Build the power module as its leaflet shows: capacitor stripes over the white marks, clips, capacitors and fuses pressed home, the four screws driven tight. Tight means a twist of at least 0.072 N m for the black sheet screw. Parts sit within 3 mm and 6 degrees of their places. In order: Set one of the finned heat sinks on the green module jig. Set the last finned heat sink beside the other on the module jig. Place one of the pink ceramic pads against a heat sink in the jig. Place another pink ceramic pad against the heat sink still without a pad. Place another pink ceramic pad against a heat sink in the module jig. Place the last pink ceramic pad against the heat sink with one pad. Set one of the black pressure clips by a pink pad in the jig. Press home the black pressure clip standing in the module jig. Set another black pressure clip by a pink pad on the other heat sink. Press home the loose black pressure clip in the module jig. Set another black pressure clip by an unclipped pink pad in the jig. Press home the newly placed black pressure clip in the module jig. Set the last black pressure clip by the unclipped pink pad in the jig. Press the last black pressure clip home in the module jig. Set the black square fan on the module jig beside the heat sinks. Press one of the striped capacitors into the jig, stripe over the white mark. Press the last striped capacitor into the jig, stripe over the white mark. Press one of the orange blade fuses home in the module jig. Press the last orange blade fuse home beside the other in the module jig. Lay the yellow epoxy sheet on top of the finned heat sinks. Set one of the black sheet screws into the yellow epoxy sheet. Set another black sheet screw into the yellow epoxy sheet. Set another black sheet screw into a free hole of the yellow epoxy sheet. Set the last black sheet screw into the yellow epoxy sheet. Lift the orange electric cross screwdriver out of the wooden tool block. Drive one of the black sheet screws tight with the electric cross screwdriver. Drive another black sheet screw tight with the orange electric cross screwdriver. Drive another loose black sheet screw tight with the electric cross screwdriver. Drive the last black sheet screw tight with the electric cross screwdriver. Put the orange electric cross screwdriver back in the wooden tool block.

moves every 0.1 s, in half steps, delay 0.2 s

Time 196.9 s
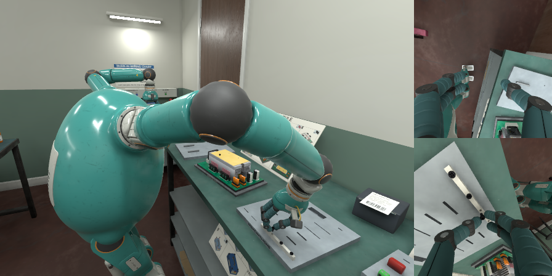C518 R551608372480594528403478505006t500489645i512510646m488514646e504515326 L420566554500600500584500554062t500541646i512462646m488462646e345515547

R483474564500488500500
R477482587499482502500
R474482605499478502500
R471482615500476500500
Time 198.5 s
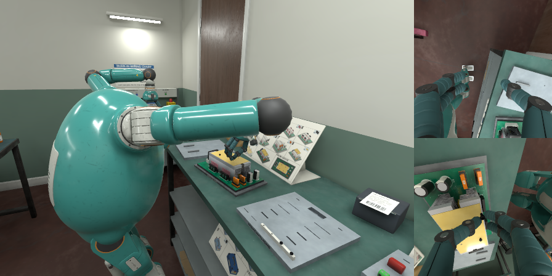C518 R531587455468594513415477452006t500489645i512510646m488514646e540525374 L420566554500600500584500554062t500541646i512462646m488462646e345515547

R497526518
R498520508
hold
R500500500
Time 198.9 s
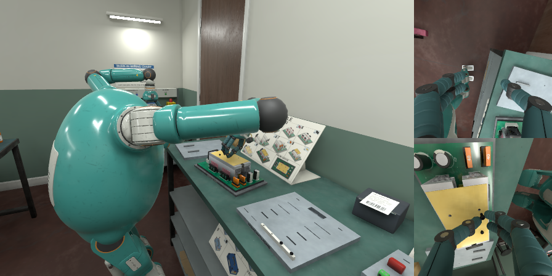C518 R528590464467594511418477447006t500489645i512510646m488514646e541527383 L420566554500600500584500554062t500541646i512462646m488462646e345515547

hold
R500502500
R500506500501500498500
R499512498501500496500
R499512498499500496500
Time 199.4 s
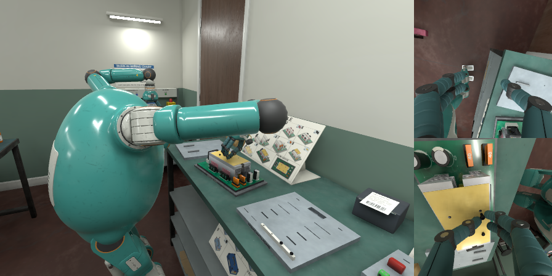C518 R528591464467594512418478448006t500489645i512510646m488514646e541528383 L420566554500600500584500554062t500541646i512462646m488462646e345515547

R500508500
R500504500500500500500
hold
hold
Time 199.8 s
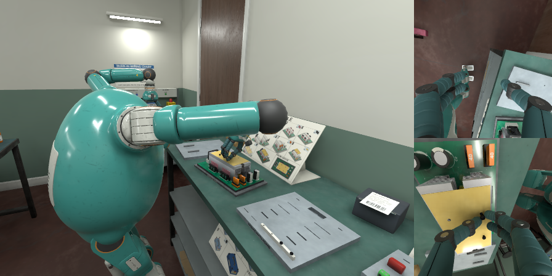C518 R528593464470595511417480448006t500490645i512510646m488514646e541528383 L420566554500600500584500554062t500541646i512462646m488462646e345515547

R500502500i500499500
R500500500
R498500499
R498500501
hold
